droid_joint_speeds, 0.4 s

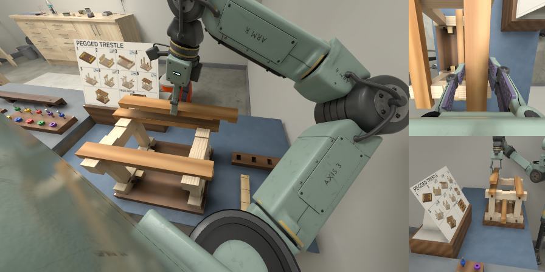R joints 22 112 -57 111 -54 95 -9, 481 297 322, -9 24 -97, 93 36 1, 45. Torso joints 607. Base. Head 31 49. Camera 223 41 574, 56 34 -75, 52 -85 0

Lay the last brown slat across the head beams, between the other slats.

[-0.26, -0.06, 0.11, 0.42, -0.04, -0.14, 0.63, 0.72, 0.000, 0.000, 0.000, 0.000, 0.00, 0.00]
